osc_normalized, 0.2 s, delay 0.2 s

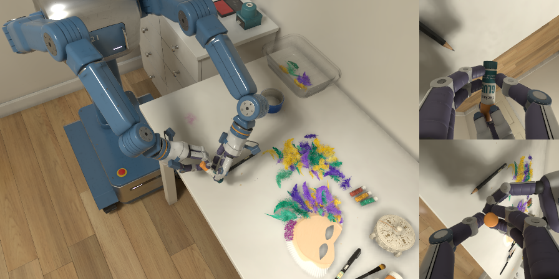R 701 83 121, 23 67 -70, 22 67 71, 10, tips 0 -13 144, 12 12 146, -12 15 146. L 735 116 92, 16 -54 -82, 80 -42 43, 13, tips 0 16 144, 12 -13 146, -12 -15 146. Camera 1190 -192 1022, -50 31 -81, 50 87 2

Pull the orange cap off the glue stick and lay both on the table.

[-0.034, -0.025, 0.030, 0.000, 0.000, 0.000, 1.00, 0.000, 0.000, 0.000, 0.000, 0.000, 0.000, 0.000, -0.006, -0.008, 0.011, 0.010, -0.014, 0.000, -0.004, 0.000, 1.00, 0.000, -0.010, -0.012, 0.000, 0.010, -0.009, 0.000, 0.010, -0.009]
